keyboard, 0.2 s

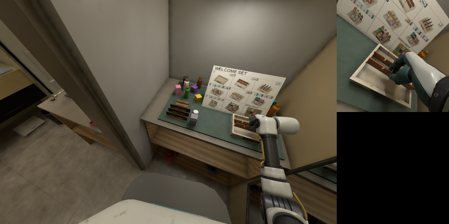R 498 582 371, 1 100 5, 36 -5 93, 0, tips 14 39 124, 23 54 125, 5 53 125, -10 43 56, -22 42 51. Base. Camera 659, -1 76 65, 100 1 0

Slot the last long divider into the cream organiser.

> f2
